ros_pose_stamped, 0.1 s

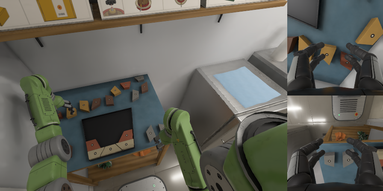R 274 -190 66, 0 0 -100, 0 100 0, 60, tips 18 -38 146, 18 38 147, -18 38 147, -18 -38 147. L 590 322 73, -1 -1 -100, -38 93 0, 55, tips 18 36 146, 18 -36 146, -18 -36 146, -18 36 146. Base. Camera 105 -20 724, 59 -17 -79, -28 -96 0
right_pose: {position: {x: 0.2735, y: -0.1897, z: 0.0656}, orientation: {x: 0.000, y: -1.000, z: 0.000, w: 0.000}}
right_gripper: {position: 0.0597}
right_thumb: {thumb_x: 0.0184, thumb_y: -0.0380, thumb_z: 0.1464}
right_index: {index_x: 0.0184, index_y: 0.0378, index_z: 0.1466}
right_middle: {middle_x: -0.0184, middle_y: 0.0378, middle_z: 0.1466}
right_ring: {ring_x: -0.0184, ring_y: -0.0378, ring_z: 0.1466}
left_pose: {position: {x: 0.5902, y: 0.3225, z: 0.0726}, orientation: {x: 0.193, y: -0.981, z: 0.002, w: 0.005}}
left_gripper: {position: 0.0553}
left_thumb: {thumb_x: 0.0184, thumb_y: 0.0356, thumb_z: 0.1462}
left_index: {index_x: 0.0184, index_y: -0.0356, index_z: 0.1462}
left_middle: {middle_x: -0.0184, middle_y: -0.0357, middle_z: 0.1465}
left_ring: {ring_x: -0.0184, ring_y: 0.0356, ring_z: 0.1464}
base: {forward: 0.0000, left: 0.0000, turn_left: 0.000}

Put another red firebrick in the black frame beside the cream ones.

right_pose: {position: {x: 0.2736, y: -0.1897, z: 0.0655}, orientation: {x: 0.000, y: -1.000, z: -0.001, w: 0.001}}
right_gripper: {position: 0.0596}
right_thumb: {thumb_x: 0.0184, thumb_y: -0.0378, thumb_z: 0.1464}
right_index: {index_x: 0.0184, index_y: 0.0372, index_z: 0.1466}
right_middle: {middle_x: -0.0184, middle_y: 0.0372, middle_z: 0.1466}
right_ring: {ring_x: -0.0184, ring_y: -0.0372, ring_z: 0.1466}
left_pose: {position: {x: 0.6218, y: 0.3714, z: 0.0710}, orientation: {x: 0.329, y: -0.944, z: 0.002, w: 0.000}}
left_gripper: {position: 0.0555}
left_thumb: {thumb_x: 0.0184, thumb_y: 0.0353, thumb_z: 0.1463}
left_index: {index_x: 0.0184, index_y: -0.0360, index_z: 0.1462}
left_middle: {middle_x: -0.0184, middle_y: -0.0361, middle_z: 0.1463}
left_ring: {ring_x: -0.0184, ring_y: 0.0350, ring_z: 0.1466}
base: {forward: 0.0000, left: 0.0001, turn_left: 0.000}
